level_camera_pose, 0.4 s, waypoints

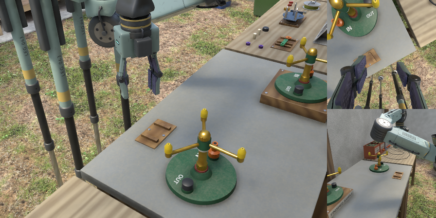R -58 391 631, 0 100 0, -91 0 -41, 59. Base. Camera 612, 0 58 81, 100 0 0
R486598408500600500409500459059 B500500500

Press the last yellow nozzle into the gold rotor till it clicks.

done
